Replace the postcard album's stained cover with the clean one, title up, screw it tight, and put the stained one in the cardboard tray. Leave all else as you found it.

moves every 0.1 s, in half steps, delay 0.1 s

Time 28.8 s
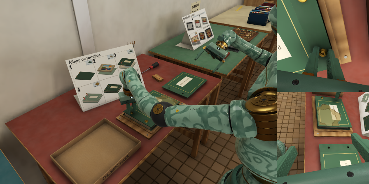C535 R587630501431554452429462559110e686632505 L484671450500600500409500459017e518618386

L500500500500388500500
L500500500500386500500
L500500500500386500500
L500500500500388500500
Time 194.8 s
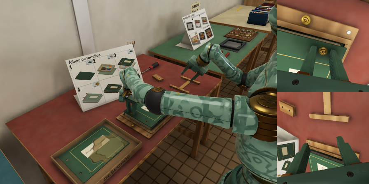C535 R564650503455585527572553456054e644651490 L484670450500600500416500554026e513602385

L501500497500394500500e499484503
L502500499500392500500
L500498500500392500500
L502498499499394498500
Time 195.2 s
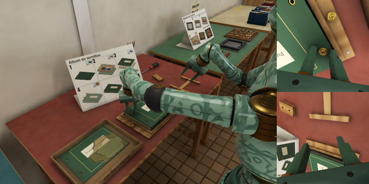C535 R564650503455585527573553456054e644651490 L484670450499600500403500478026e513599385

L501498497499394498500
L501498497500394500500e499484504
L500500500498394501500
L500498500498392501500
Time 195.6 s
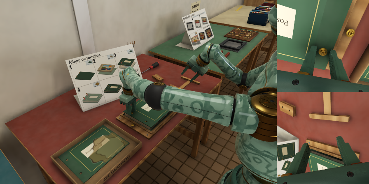C535 R564650503455585527573553456054e644651490 L484670450500600500447500415026e513597386

L502500499500392500500
L501498497500400500500e501482502
L502490493500436500500
L503480489500474500500
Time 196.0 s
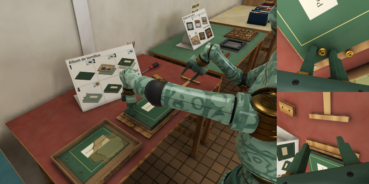C535 R564650503455585527573553456054e644651490 L484670450500600500523500403026e513594387

L502476479500488500500
L503478470500484500500
L504484465500474500500
L504494465500468500500
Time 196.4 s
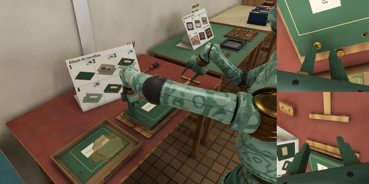C535 R564650503455585527573553456054e644651490 L484666446500600500539500408026e511589382

L504498465500464500500
L504498465499464498500
L504498465499466498500
L503498470500468500500
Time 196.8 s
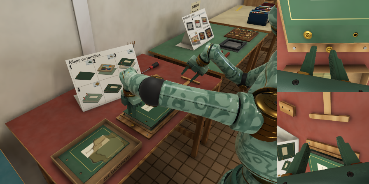C535 R564650503455585527573553456054e644651490 L485665439500600500561500421026e508585375

L503500476498476501500
L502500485498486501500
L500498494500494500500
L501498497
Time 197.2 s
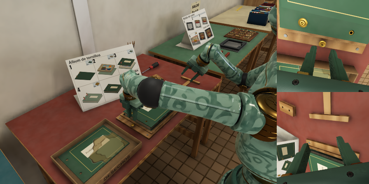C535 R564650503455585527573553456054e644651490 L485665434500600500574500433026e507583370

hold
hold
L500508500500500500488
L500518500
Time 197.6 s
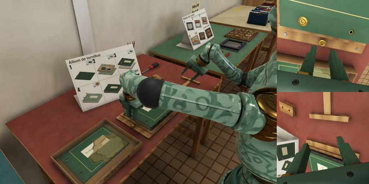C535 R564650503455585527573553456054e644651490 L485665433500600500575500434026e507583370

L500530500
L500538500
L500538500
L500528500500500500500
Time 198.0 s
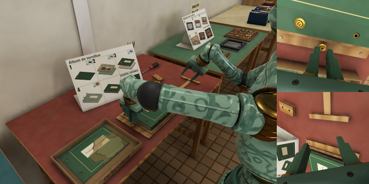C535 R564650503455585527573553456054e644651490 L485672434500600500575500434014e507586371

L500518500
L502512499
L502508499
hold
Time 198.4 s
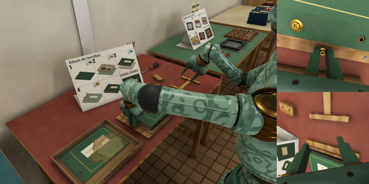C535 R564650503455585527573553456054e644651490 L485676434500600500575500434014e507590372

L500504500
L500504500500500500486
hold
hold
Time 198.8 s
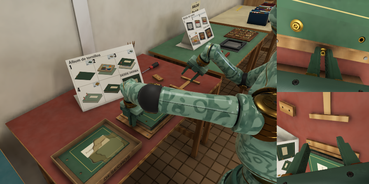C535 R564650503455585527572553456054e644651490 L485676434500600500575500434010e507590372

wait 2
L501500497
L502494499
L500478500e502478499
L502460499e501468497
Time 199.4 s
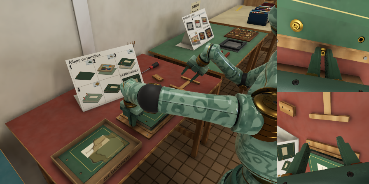C535 R564650503455585527573553456054e644651490 L485675434500600500575500434010e507589372

L513450500e501466489
L525450499
L540456500500502500500
L554468500500506500500
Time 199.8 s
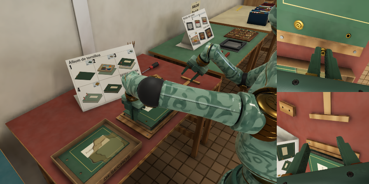C535 R564650503455585527573553456054e644651490 L489665434500600500575501434010e507582370

L559482501499508498500
L554490500499510498500
L542496500499510498500
L527498500500506500500
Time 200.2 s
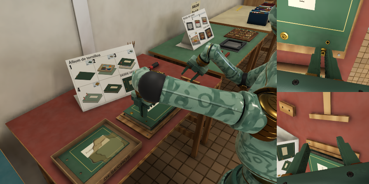C535 R564650503455585527573553456054e644651490 L500662434500600500571500429010e508577369

hold
hold
hold
L502504499
L502510499
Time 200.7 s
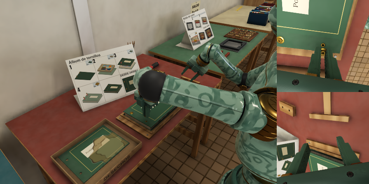C535 R564650503455585527573553456054e644651490 L503662434500600500569500428010e508576369

L502520499
L499526498
L499524498
L499520498
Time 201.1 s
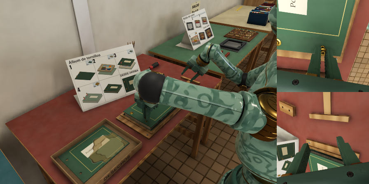C535 R564650503455585527573553456054e644651490 L503666434500600500569500428010e508578369

L502514499
L502510499
hold
L500502500
